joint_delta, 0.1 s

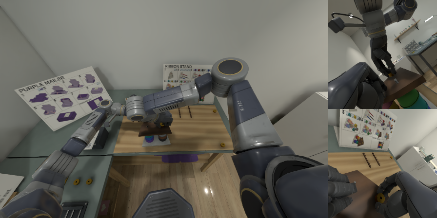R joints 3 100 -106 92 81 -106 150, 440 -54 166, 1 0 -100, 45 -89 1, 17, tips 14 30 124, 24 62 125, 5 62 125, -10 43 56, -22 42 51. L joints 30 54 -65 56 130 -85 -92, 484 14 154, -18 -69 -70, 18 67 -72, 0, tips 21 -44 80, 17 -49 125, 6 -44 75, -10 -40 66, -23 -38 59. Torso joints 581. Base. Camera 110 -11 642, 67 -10 -73, -15 -99 0

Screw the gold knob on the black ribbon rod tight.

R497517484494519519490503t500498500i500502500m500502500r500499500l501500500 L496497496491492501493500t500500500i504519491m500500500r500500500l500500500 B500500500
